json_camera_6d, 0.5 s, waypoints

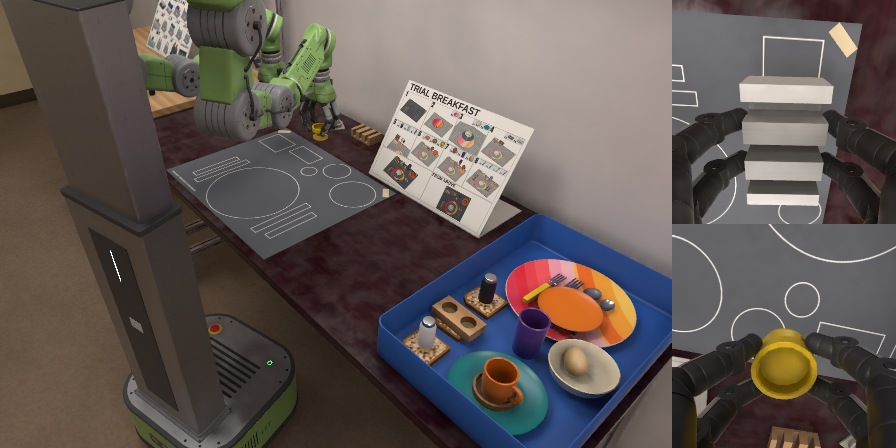R -47 -285 1508, 0 80 60, -80 -36 48, 30, tips 19 -23 146, 18 23 146, -18 23 146, -18 -23 146. L -193 -376 1634, 1 80 61, 75 -41 52, 51, tips 19 34 146, 18 -33 146, -18 -33 146, -18 34 146. Base. Camera 823, 0 -80 -60
{"right": {"position": [-0.047, -0.285, 1.508], "rotation": [-0.604, 0.480, -0.636, -0.797, -0.363, 0.483], "gripper": 0.030, "thumb": [0.019, -0.023, 0.146], "index": [0.018, 0.023, 0.146], "middle": [-0.018, 0.023, 0.146], "ring": [-0.018, -0.023, 0.146]}, "left": {"position": [-0.193, -0.376, 1.634], "rotation": [-0.663, -0.445, 0.602, 0.749, -0.410, 0.521], "gripper": 0.051, "thumb": [0.019, 0.034, 0.146], "index": [0.018, -0.033, 0.146], "middle": [-0.018, -0.033, 0.146], "ring": [-0.018, 0.034, 0.146]}, "base": [0.000, 0.000, 0.000]}

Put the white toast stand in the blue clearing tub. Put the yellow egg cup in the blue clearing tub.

{"right": {"position": [0.050, -0.287, 1.506], "rotation": [-0.604, 0.478, -0.638, -0.797, -0.360, 0.485], "gripper": 0.016, "thumb": [0.018, -0.014, 0.143], "index": [0.018, 0.010, 0.142], "middle": [-0.018, 0.010, 0.142], "ring": [-0.018, -0.010, 0.142]}, "left": {"position": [-0.151, -0.315, 1.543], "rotation": [-0.745, -0.397, 0.536, 0.667, -0.447, 0.596], "gripper": 0.037, "thumb": [0.019, 0.024, 0.144], "index": [0.018, -0.018, 0.143], "middle": [-0.018, -0.018, 0.143], "ring": [-0.018, 0.018, 0.143]}, "base": [0.000, 0.000, 0.000]}
